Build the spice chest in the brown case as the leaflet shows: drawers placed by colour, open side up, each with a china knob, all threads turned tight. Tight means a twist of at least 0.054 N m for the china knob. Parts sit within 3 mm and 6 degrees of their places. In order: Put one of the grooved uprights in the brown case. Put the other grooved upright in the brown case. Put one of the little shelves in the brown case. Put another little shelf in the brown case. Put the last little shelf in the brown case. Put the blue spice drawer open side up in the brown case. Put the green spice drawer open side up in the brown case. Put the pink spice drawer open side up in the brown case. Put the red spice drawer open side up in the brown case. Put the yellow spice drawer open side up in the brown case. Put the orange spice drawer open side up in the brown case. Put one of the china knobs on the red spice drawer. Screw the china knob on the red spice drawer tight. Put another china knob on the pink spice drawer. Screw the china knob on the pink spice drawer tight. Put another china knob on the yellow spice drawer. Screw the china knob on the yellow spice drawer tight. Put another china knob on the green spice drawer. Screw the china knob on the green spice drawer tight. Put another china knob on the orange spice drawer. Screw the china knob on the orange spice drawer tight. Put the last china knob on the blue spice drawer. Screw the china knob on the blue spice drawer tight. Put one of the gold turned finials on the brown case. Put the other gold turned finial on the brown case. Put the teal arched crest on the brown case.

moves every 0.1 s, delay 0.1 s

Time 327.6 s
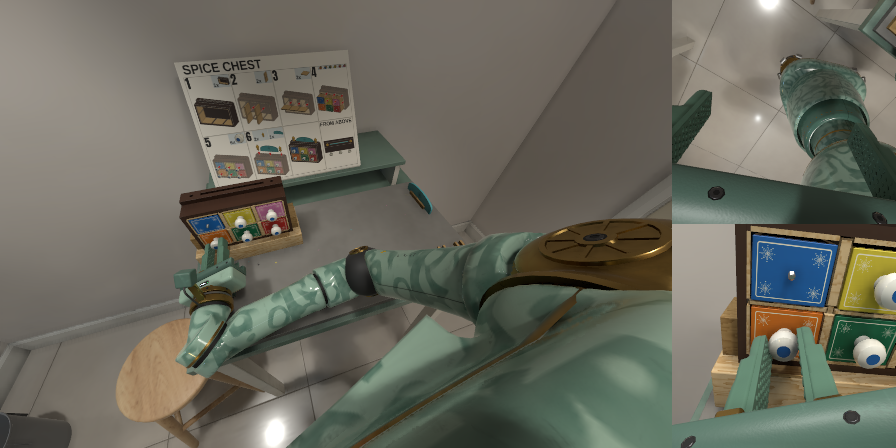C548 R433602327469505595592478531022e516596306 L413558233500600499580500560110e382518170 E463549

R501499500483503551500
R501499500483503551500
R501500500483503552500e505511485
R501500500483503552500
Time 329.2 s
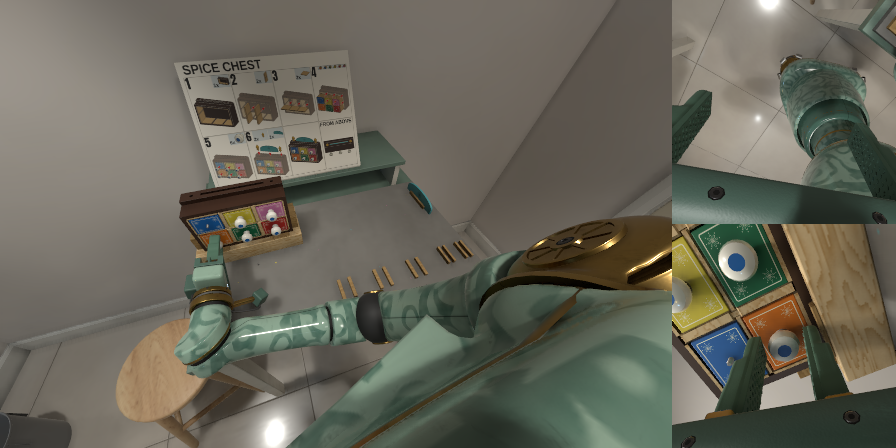C548 R433601327469505595481598489031e521607288 L413558233500600499580500560110e382518170 E463549

R501499499514498457500e498494516
R501500500517497449500
R500500501517497448500
R500499501517498448500
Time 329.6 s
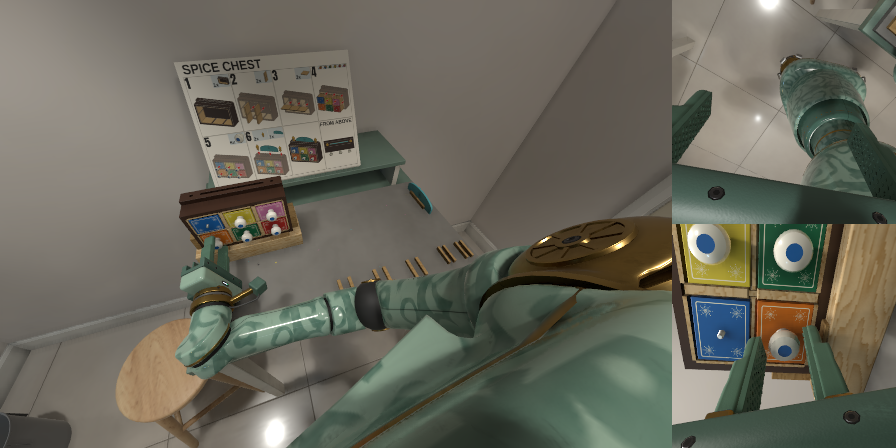C548 R433602327469505595539592508031e520605293 L413558233500600499580500560110e382518170 E463549

R500499500516498448500e494489517
R501500500516498448500
R501500500517497448500
R500500500517497448500
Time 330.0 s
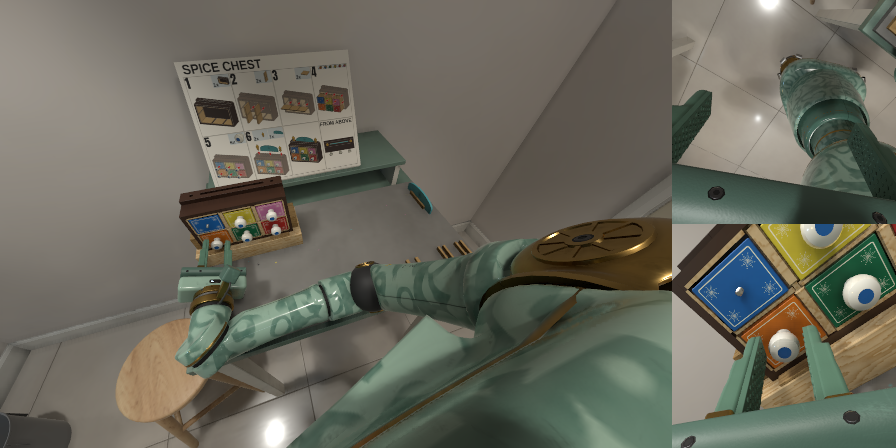C548 R433602327469505595590534527031e518601300 L413558233500600499580500560110e382518170 E463549

R500499500516498448500e492485515
R500499500516498448500
R500499500517497448500
R501500500516497449500
